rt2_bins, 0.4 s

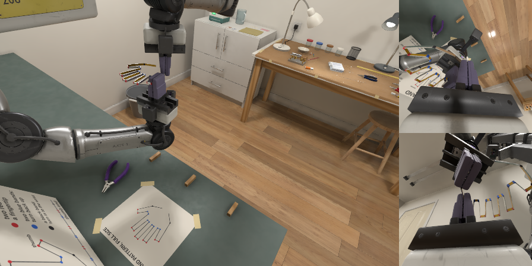R 406 66 369, 0 0 100, -98 -17 0, 0. L 384 117 376, 0 0 -100, 69 72 0, 0. Camera 760 -288 632, -40 65 -65, 81 58 9

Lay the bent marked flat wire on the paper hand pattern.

0 128 128 128 127 127 128 238 126 127 128 128 128 132 255
